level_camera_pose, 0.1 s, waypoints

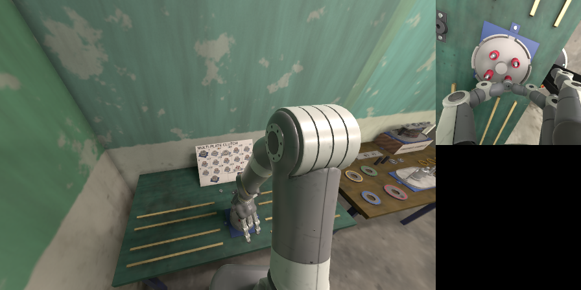R 117 768 366, 0 100 0, 48 0 -88, 12, tips 0 -20 159, 30 95 176, 0 16 161, -30 103 173. Base. Camera 864, 0 63 78, 100 0 0
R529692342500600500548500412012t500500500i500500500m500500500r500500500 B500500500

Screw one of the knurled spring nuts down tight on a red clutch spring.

R530692342500600500528500404000t500520487m500469478r500505497
